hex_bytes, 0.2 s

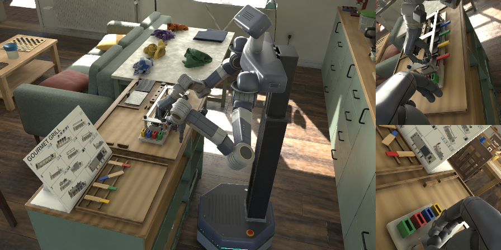R -98 1025 1505, -3 100 -3, -97 -3 -25, 9, tips 15 34 124, 24 57 126, 6 58 125, -10 43 56, -22 41 51. L -13 923 1234, 1 100 0, 19 0 -98, 66, tips 15 -6 125, 24 -88 126, 6 -87 125, -10 -40 66, -21 -39 59. Base. Camera 1154, 2 58 82, 100 -3 0

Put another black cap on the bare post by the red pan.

800800800800800800FFF7ED7B881A7FA80E80780181F81A8008008008008008008008008008008008004F0800800800800800800800800800800800800800800800800800800
